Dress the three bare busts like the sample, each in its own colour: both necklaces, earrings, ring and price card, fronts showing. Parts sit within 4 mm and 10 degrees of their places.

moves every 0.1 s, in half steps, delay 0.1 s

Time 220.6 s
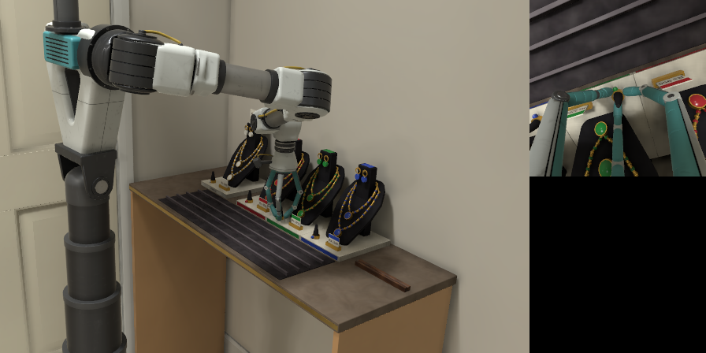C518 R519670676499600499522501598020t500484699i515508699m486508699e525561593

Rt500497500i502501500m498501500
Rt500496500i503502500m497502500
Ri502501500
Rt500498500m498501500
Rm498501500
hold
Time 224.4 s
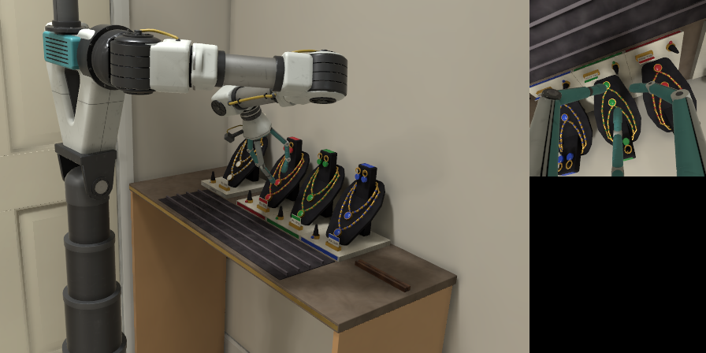C518 R512636670535590526516467593044t500472700i525514699m476514699e531548575

done
